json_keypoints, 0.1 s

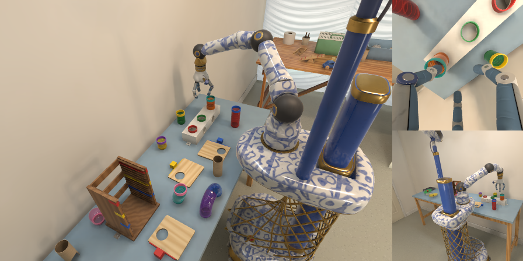R 560 -237 180, 0 0 -100, 96 29 0, 68, tips 0 -42 147, 37 21 147, -36 21 147. Base. Camera 8 808 903, 38 -66 -65, -88 -46 -5
{"arm": {"points": [559.9, -236.9, 300.3, 517.8, -249.2, 180.1, 602.4, -223.9, 180.4], "thumb": [0.0, -42.0, 146.6], "index": [36.8, 21.4, 146.9], "middle": [-36.3, 20.9, 146.7]}, "base": [0.0, 0.0, 0.000]}

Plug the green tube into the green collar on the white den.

{"arm": {"points": [593.0, -200.2, 297.0, 550.0, -207.6, 176.9, 636.5, -192.1, 177.1], "thumb": [0.0, -42.0, 146.9], "index": [36.0, 21.0, 147.0], "middle": [-36.2, 20.7, 146.9]}, "base": [0.0, -0.1, 0.000]}
